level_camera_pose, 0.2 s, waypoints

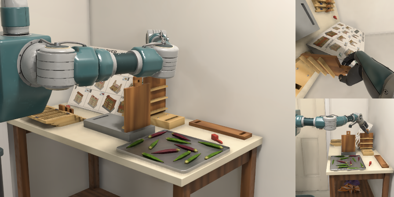R 31 360 1807, 44 76 48, -75 1 67, 32, tips 15 23 125, 24 70 126, 7 70 125, -10 40 66, -22 39 59. Base. Camera 1342, 0 25 97, 100 0 0
R508590702544576548425501567032t500500500i500500500m500500500r500500500l500500500 B500500500

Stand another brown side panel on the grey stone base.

R508590702544576548426501567014t502513499i498493500m497492500
